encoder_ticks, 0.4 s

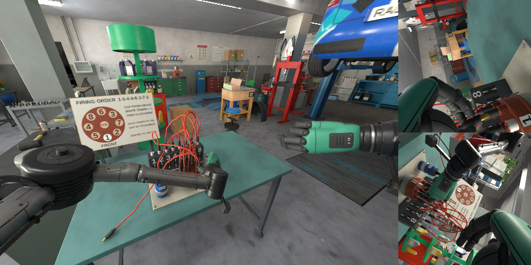R joints 41 106 -34 123 -17 28 35, 484 -275 1185, 93 15 -33, -18 98 -5, 24, tips 15 27 124, 23 66 126, 6 67 125, -10 40 66, -21 39 60. L joints 92 13 -107 94 16 -79 35, 588 -10 993, 64 60 -47, -70 72 -3, 9, tips 16 -35 124, 24 -58 125, 6 -59 126, -10 -43 56, -22 -42 50. Torso joints 295. Base. Head 0 22. Camera 127 0 1381, 90 0 -44, 0 -100 0
2513,3255,1663,3443,1858,2370,2441,24,15,27,124,23,66,126,6,67,125,-10,40,66,-21,39,60,3099,2191,825,3115,2227,1145,2441,9,16,-35,124,24,-58,125,6,-59,126,-10,-43,56,-22,-42,50,295,0,0,2048,2047,2298

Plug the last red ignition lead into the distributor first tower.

2512,3255,1664,3442,1857,2369,2442,24,15,27,124,23,66,126,6,67,125,-10,40,65,-21,39,60,3134,2305,722,3210,2043,1299,2424,0,17,-52,118,22,-50,122,6,-50,121,-10,-43,55,-21,-42,50,295,0,0,2048,2047,2298
